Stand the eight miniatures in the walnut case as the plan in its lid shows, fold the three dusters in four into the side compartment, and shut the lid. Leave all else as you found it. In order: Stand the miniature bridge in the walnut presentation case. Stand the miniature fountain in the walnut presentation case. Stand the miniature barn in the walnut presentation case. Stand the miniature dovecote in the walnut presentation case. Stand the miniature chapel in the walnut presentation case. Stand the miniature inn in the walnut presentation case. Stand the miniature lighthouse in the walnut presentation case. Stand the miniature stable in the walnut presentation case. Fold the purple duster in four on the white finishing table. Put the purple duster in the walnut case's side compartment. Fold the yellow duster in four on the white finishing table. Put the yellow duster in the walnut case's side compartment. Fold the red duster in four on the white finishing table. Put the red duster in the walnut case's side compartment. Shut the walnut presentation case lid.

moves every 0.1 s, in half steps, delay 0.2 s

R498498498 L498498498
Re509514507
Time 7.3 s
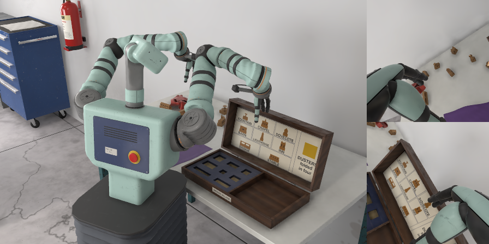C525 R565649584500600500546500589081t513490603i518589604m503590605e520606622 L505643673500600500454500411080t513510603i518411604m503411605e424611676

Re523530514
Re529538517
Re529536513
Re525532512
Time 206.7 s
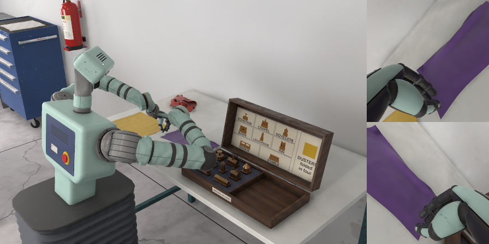C525 R508723662500600500576500565006t513529605i518547606m504547605e514691576 L472723701500600500424500435003t513469604i518452605m504454605e389661718

R498510498t500505500 Lt500495500i500504500
Rt500504499i500497499m500499499 L500500498t501493497i499505498m500503498
Rt501511496i499491497m500496498 Lt502481491i499513494m500507496
Rt502521490i498484493m500493496 Lt503478490i498515493m501508496
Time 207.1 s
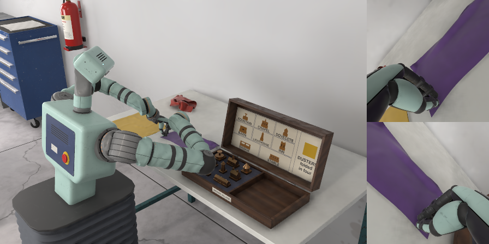C525 R508727662500600500576500565000t513534605i518543606m504542606e513693576 L472727701500600500424500435000t513465605i518456606m504458605e389663718

R498498498t501514494i499489495m500495498 L498498498t502488495i498509496m501504498
R498502498t501505498i499495498m500499500 L498500498t501500500i497500500m500500501
R500504498t501500500i499500500m501501501 L498504498t500503501i498499501m499500501
R500506500 L498508498t500502500m499500500
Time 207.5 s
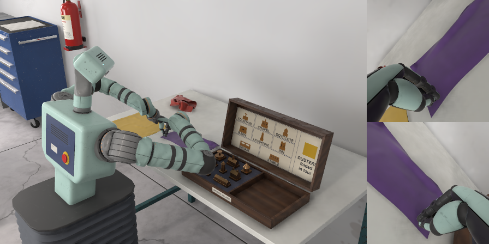C525 R508727662500600500576500565000t512537603i519540605m503540604e513693576 L472727701500600500424500435000t512459602i519460604m504460604e389663718

R498506500i500498499 L498508498t500502500i500501500m500499500
R498506498i500497499 L498506500m500499500
R498506498 L498504500t500502500
L498502498i500501500m499499501
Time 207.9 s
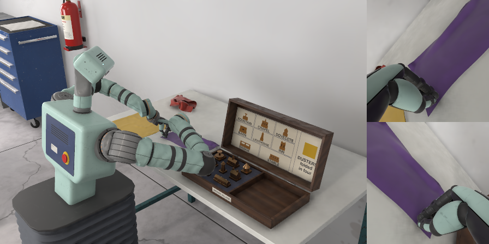C525 R508729662500600500576500565000t512535604i518542606m504541605e513694575 L472729701500600500424500435000t512461602i519458606m503460604e389664718

Rt501508497i499492497m500497499 Lt500497498i499504498m500502499
Rt503520491i498484492m500493496 Lt502485493i498512494m500506497
Rt505530483i496477487m501489494 Lt504475485i497518489m501510494
Rm501490494 Lt506474485i499517489
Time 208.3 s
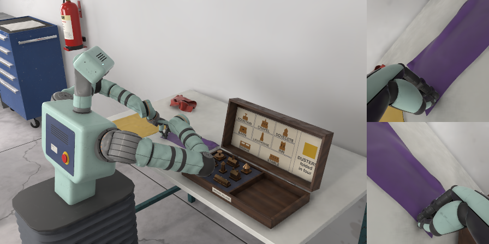C525 R508730662500600500576500565000t512536604i518541605m504540605e513694575 L472730701500600500424500435000t511461602i519460605m503460604e389665718

Lt507474485i501515490
Ri497482489 Lt506474485
Li499515491
Lm500511494
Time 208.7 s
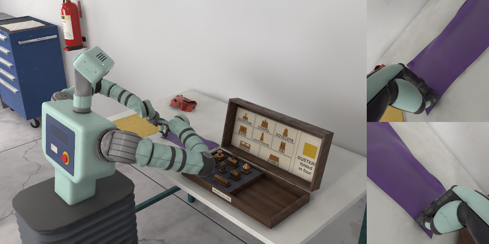C525 R508730662500600500576500565000t511540602i518537604m504540605e513694575 L472730701500600500424500435000t511460602i517463603m505460604e389665718

hold
R500496500 L500498500
R502496500 L504498502
R502498502 L506498505
R504498502 L506498505
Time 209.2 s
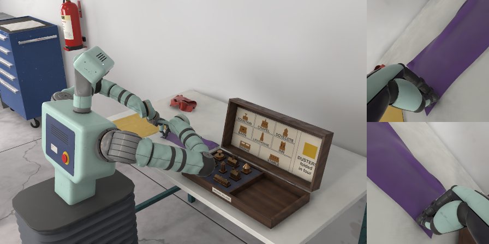C525 R508730662500600500576500565000t511540602i518537604m504540605e513694576 L472730701500600500424500435000t511458602i517462603m503460604e390665718

R504496502 L508498505
R504496502 L508498505
R504498504 L507498507e510496497
R504498504 L507498507
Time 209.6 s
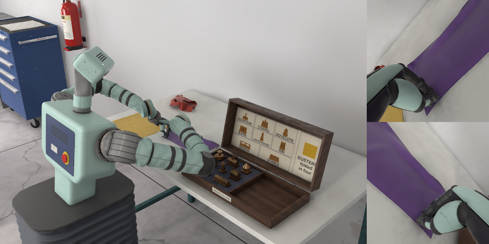C525 R509730663500600500576500565000t511540602i518537604m504540605e513694576 L474730702500600500424500435000t511458602i517462603m503460604e391665718

R504496502 L508498505
R504496502 L506498505
L506498505
R502498502 L504498502
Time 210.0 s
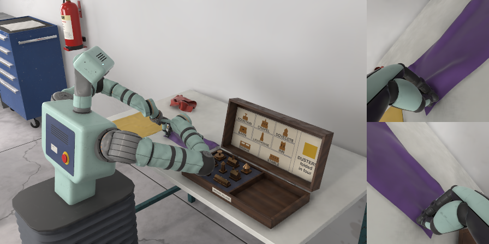C525 R510730664500600500576500565000t511540602i518537604m504540605e512694577 L476730704500600500424500435000t511458602i517462603m503460605e392664717

L502498502
hold
hold
hold
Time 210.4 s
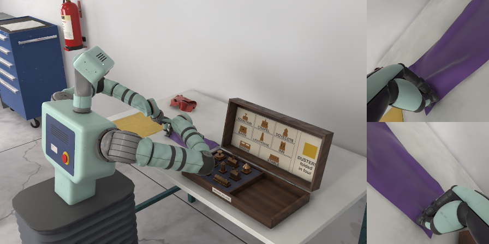C525 R511730665500600500576500565000t511540602i518537604m504540605e512694577 L477730705500600500424500435000t511458602i517462603m503460605e392664717

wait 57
R498490498500500502500t504520490i498486493m500493496 L498490498t505482491i499512494m501508496
R498482498t505522487i497485491m501492495 L498484498t505479488i498514492m501509495
R498472498t504515492i498490495m501496497 L500474500500498500500t504486493i499509495m501505496
R498464498t503504499i500499499m502500499 L498464500t502498499i500500499m500500499
